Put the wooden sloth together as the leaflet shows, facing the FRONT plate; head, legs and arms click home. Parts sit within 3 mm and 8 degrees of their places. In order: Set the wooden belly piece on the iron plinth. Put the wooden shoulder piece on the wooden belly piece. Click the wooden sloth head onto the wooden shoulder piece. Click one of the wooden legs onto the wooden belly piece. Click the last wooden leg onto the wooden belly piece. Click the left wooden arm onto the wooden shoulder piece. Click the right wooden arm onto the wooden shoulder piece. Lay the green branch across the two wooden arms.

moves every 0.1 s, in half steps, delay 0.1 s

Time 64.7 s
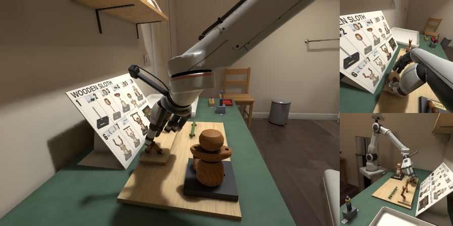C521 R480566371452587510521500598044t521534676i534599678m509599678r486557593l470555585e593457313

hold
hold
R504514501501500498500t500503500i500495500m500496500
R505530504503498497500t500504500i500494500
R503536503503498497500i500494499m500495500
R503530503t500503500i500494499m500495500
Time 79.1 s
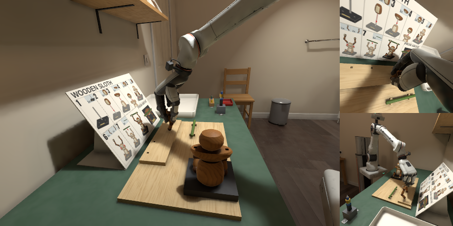C521 R495567408508599488427514566005t522550676i534577678m508576678r486557587l470557578e590462333

R503494500r500501496l500501497
R500490500
R500488500r499501496l500501497
R501488498
R503488500
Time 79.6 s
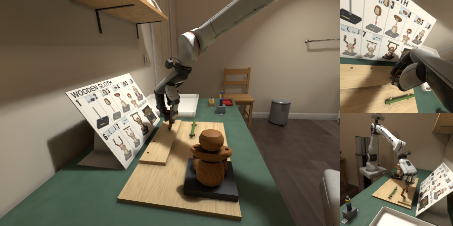C521 R495565409508599488427514567004t522550676i534576678m508576677r486558581l469558573e590461333

R501488498r500502499l500501499
R501488498
hold
Rr499502499
hold
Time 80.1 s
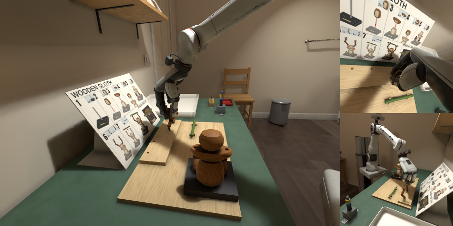C521 R495563408508599488427514567004t522550676i534576678m508576677r485561580l469559572e590461332

hold
R509478489
R520456475500496500500
R533446457500478500500t501517494m500492496
R542450439498460499500
R552450424500446497500t502520493i497490496m500490495
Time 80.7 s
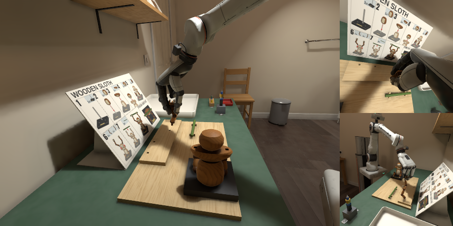C521 R502554400510599490417514554004t522551676i534576678m508576677r485561580l469560572e599457325

R557450415498438496500t502522492i497489496m500489495
R559450409495434496500t502524491i497488495m499488494
R560450405495432496500t502525491i497487495m499487494
R561452400495432496500
R563454399497430495500
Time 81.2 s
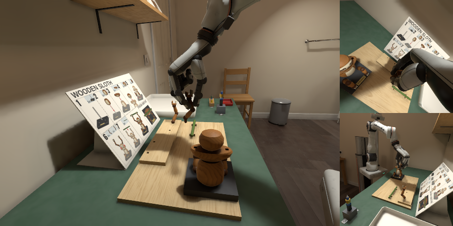C521 R517541376515599499401515497003t522551676i534576678m508575677r485561580l469560572e613454312

R561454398495430493500
R558456398495430493500
R555462395495432493500
R548470392494436492500
R533488397492450494500
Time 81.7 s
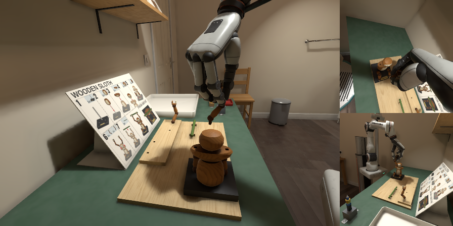C521 R533530348515598510423518438003t522551676i534576678m508575677r485561580l469559572e625454301

R520508410494466495500
R510522438495482496500
R502526466
R500522487
R501512496t501522493m500489495
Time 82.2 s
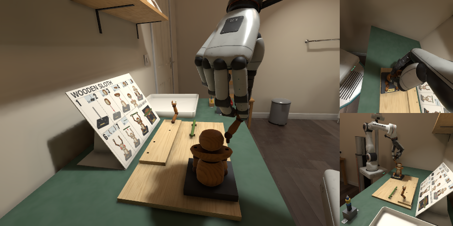C521 R535534334516598511435519427003t522551676i534576678m508575677r485561580l469559572e630455300

Rt501520493i497488496m500490495
Rt501516495i497490497m500492496
hold
hold
Ri497490496
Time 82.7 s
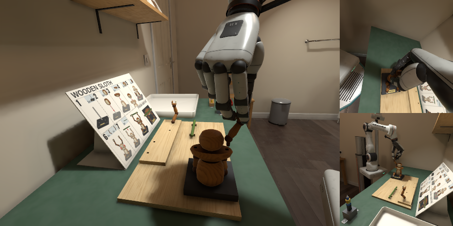C521 R535535333516598510434518427004t522551676i534576678m509575678r485561580l469559572e630455300

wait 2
R497502503497500497500
R496506505495500496500
R496508505
R500506500
R503506500
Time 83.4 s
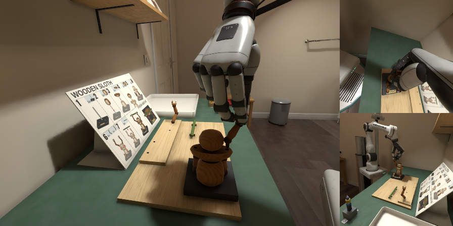C521 R535536334517598508435518426004t522551676i534576678m509575678r485561580l469559572e627454302

R502506501
R502508501
R500510500
hold
hold
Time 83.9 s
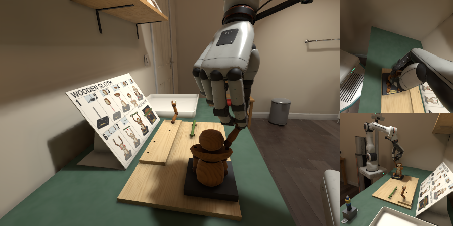C521 R535539334517598508435518426004t522551676i534576678m509575678r485561580l469559572e627454302

hold
R502504501
R504508501499500502500
R503512500
R502514501
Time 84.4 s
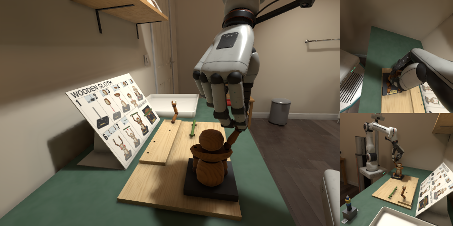C521 R535540334517598508435517426004t522550676i534576678m509575677r485561580l469559572e627454301

R500518500t501519493
R500522500t501522492i497489496m499492496
R499520502t502525491i497489495m499490495
Rt502527490i497488495
hold
hold
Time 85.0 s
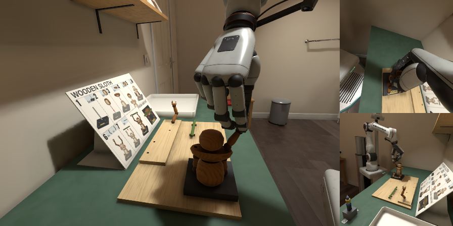C521 R535541334517598508435517426003t523549676i534575677m508572676r485561580l469559572e627454302

R499508502t501514496i498494498m500495498
R499498502t500500501i499500500m500500501
Rt500499500i500501500m500501500
Rt500498500i500501500m500501499
Rt500498499i500501499m500502499
R502500501t500498500i500502499m500503500
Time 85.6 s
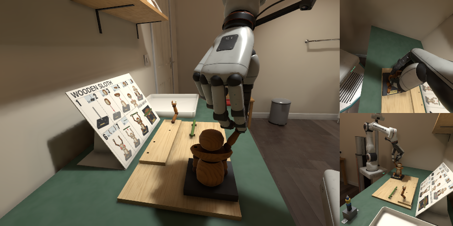C521 R535541334517598508435517426008t523547676i535578678m508574676r485561580l469559572e627454302

Rt499492500i501513500m500515501r500497504l501498504
Rt499492500i501516500m500520501r501496505l500498504
Rt499495500i499512500r500500507l501497508
Rt500501500i498503500m501505501r500499505l500499505
R500488500t500498501i499503501m501503501l501500504
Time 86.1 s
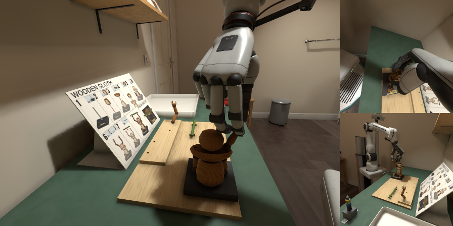C521 R535541334517598508435517426034t521539676i534594677m508594677r486559586l469556579e627454302

R500462500t500493501i500508501m500507501r500500503l501500502
R499434504t500492500m500507500r500500503l501500502
R496412515i500504500r500500503l500500502
R486416543500504500500r500500503l500500502
R472444581503514500500r500500503
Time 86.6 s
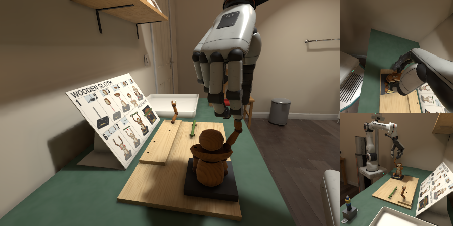C521 R534525336516598508434516426048t521532677i534601678m509601678r486557591l469556583e626454302

R462480612503522500500l501499501
R459504622504526501500l501499501
R461518623506528502500
R464524623507528504500
R465526621507526504500
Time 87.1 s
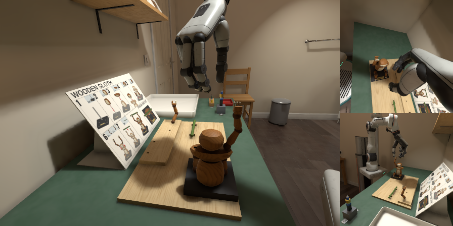C521 R523523365517598506420517443049t521531676i534601678m509601678r486557594l470555585e610454315

R466528620509524505500
R468530621509526505500
R468530621509526505500
R469532622509526505500
R469534619511526506500
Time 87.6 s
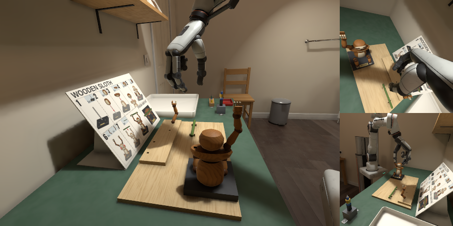C521 R514530398516598507408518465049t521531676i534601678m509601678r486557594l470555585e597459333

R469536619511526506500
R469540617509526505500
R471544611509524505500
R472548596509522505500
R479548576508518506500
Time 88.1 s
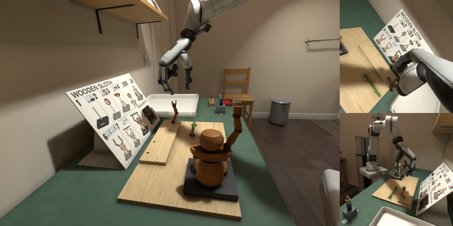C521 R505541428516598508402517488049t521531676i534601678m509601678r486557594l470555585e586471351

R487542547
R495530522
R498518509
R500508503
R500502500
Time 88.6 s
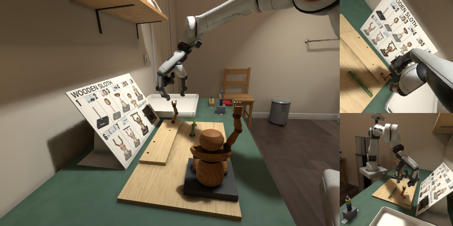C521 R502550438514599509401515494049t521531676i534601678m509601678r486557594l470555585e584474355

hold
hold
hold
R501518498t500505500i500494499m500495500
R501538496503500500500
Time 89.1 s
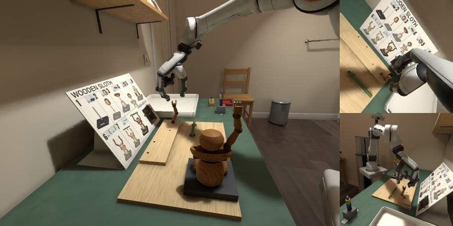C521 R501552438514599510401514494046t522532676i534599678m509600678r486557594l470555585e584474355

R501550496i500494500m500495500
R501548496t500504500i500496500m500495500
R501544498i500496500m500495500
R501538498t500504500i500495500m500495500
R501526498t500504500m500495500
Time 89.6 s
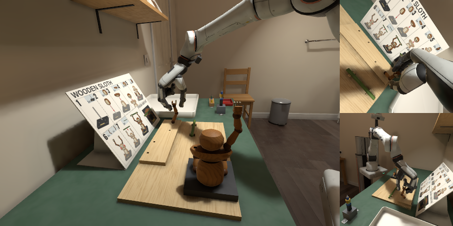C521 R501565437514598510401515494031t522539677i534591678m509592678r486557594l470555585e583475355

R501518498t500504500i500496500m500495500
R501508498t500504500i500495500m500495500
Rt499504500i500495500m500495500
Rt499504500i500495500m500495500
Rt500504500i500495500m500495500
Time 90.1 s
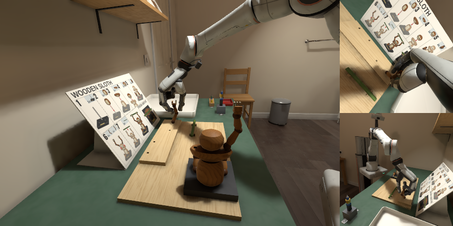C521 R501567437514598510401515494017t521545677i534583678m509583678r486557594l470555585e583475356

Rt500504500i500495500m500495500
Rt500504500i500495500m500495500
Rt500501500i500495500m500495500
Rt500505499i499498499m500498499
Rt501516495i498494497m499495496r500500497l500501497
